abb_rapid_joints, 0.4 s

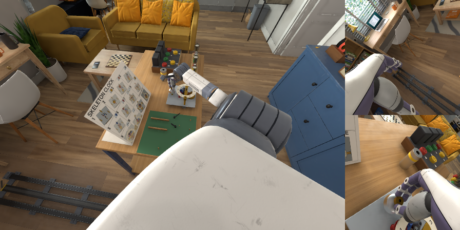R joints 5 46 5 79 31 -56 24, 518 -588 101, 0 0 -100, 86 -52 0, 11, tips 15 31 124, 24 58 125, 6 57 125, -10 40 62, -21 39 56. L joints 95 43 -68 113 68 -97 64, 539 151 493, 0 0 -100, -100 0 0, 96, tips 15 12 123, 21 -106 124, 4 -106 125, -13 -107 122, -28 -104 102. Torso joints 837. Base. Head -52 55. Camera 95 -57 738, 36 -45 -82, -78 -62 0
T_ROB_R: MoveAbsJ [4.8,46.1,5.0,79.2,30.9,-56.2,24.0], vmax, fine, tool0;
T_ROB_R: g_MoveTo 11.4;
T_ROB_R: Set_thumb [14.7,30.9,124.0];
T_ROB_R: Set_index [24.3,57.9,124.8];
T_ROB_R: Set_middle [5.5,56.8,124.7];
T_ROB_R: Set_ring [-9.5,40.2,61.9];
T_ROB_R: Set_little [-20.7,39.2,56.0];
T_ROB_L: MoveAbsJ [94.6,43.0,-68.1,112.8,68.1,-97.5,63.8], vmax, fine, tool0;
T_ROB_L: g_MoveTo 96.0;
T_ROB_L: Set_thumb [15.1,12.0,123.1];
T_ROB_L: Set_index [21.1,-105.6,124.2];
T_ROB_L: Set_middle [4.0,-106.2,125.3];
T_ROB_L: Set_ring [-12.5,-106.9,121.5];
T_ROB_L: Set_little [-28.1,-104.4,102.2];
Set_torso [837.2];
Set_base [0.0,0.0,0.0];
Set_head [-51.6,54.9];

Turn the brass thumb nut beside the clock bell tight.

T_ROB_R: MoveAbsJ [12.5,35.8,5.9,78.8,3.1,-74.6,56.3], vmax, fine, tool0;
T_ROB_R: g_MoveTo 0.0;
T_ROB_R: Set_thumb [18.1,55.8,114.4];
T_ROB_R: Set_index [20.8,45.8,119.7];
T_ROB_R: Set_middle [4.9,44.0,119.0];
T_ROB_R: Set_ring [-9.4,40.1,57.5];
T_ROB_R: Set_little [-21.0,40.2,52.8];
T_ROB_L: MoveAbsJ [94.6,42.9,-68.1,112.6,68.0,-97.4,63.8], vmax, fine, tool0;
